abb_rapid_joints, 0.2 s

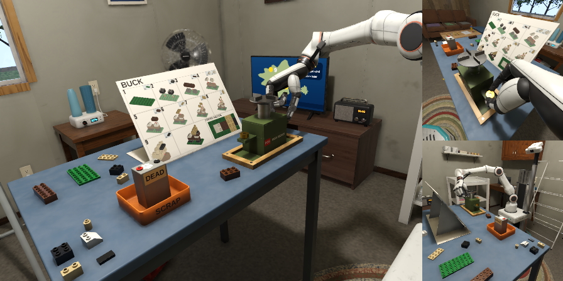R joints 29 27 73 12 108 -94, 616 -101 95, -29 41 -87, 82 58 0, 7, tips 21 46 176, 22 87 178, 9 61 100, -14 57 89, -30 56 80. Torso joints 251. Base. Camera 70 690 398, 71 -60 -37, -67 -74 -9
MoveAbsJ [29.3,27.3,73.0,11.5,107.5,-93.7], vmax, fine, tool0;
g_MoveTo 7.2;
Set_thumb [20.6,45.5,176.1];
Set_index [21.8,86.9,178.2];
Set_middle [9.4,61.2,99.7];
Set_ring [-14.1,57.1,89.1];
Set_little [-30.0,56.5,80.3];
Set_torso [251.2];
Set_base [0.0,0.0,0.0];

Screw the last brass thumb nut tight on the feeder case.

MoveAbsJ [30.6,20.1,83.2,19.4,94.0,-82.9], vmax, fine, tool0;
g_MoveTo 0.0;
Set_thumb [23.4,67.4,169.3];
Set_index [26.1,63.9,170.2];
Set_middle [9.4,61.0,95.9];
Set_ring [-14.1,58.1,85.1];
Set_little [-29.0,57.5,77.3];
Set_base [-0.2,-0.2,0.0];
